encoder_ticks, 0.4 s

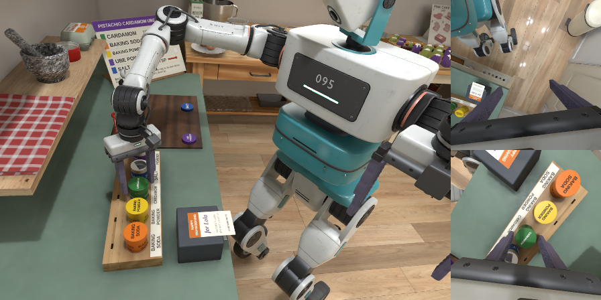R joints 99 40 -115 86 -81 72 -45, 519 -243 85, 0 1 -100, 100 -3 0, 67. L joints 117 66 -84 116 -65 112 -125, 348 301 331, 0 0 -100, 0 100 0, 128. Torso joints 291. Base. Camera 756 314 684, -56 -56 -62, -76 64 11
3180,2504,743,3032,1126,2865,1538,67,3380,2800,1094,3366,1306,3325,629,128,291,0,0,2048

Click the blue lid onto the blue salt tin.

3193,2510,748,3040,1131,2878,1538,67,3380,2801,1094,3366,1306,3324,629,128,292,0,0,2048
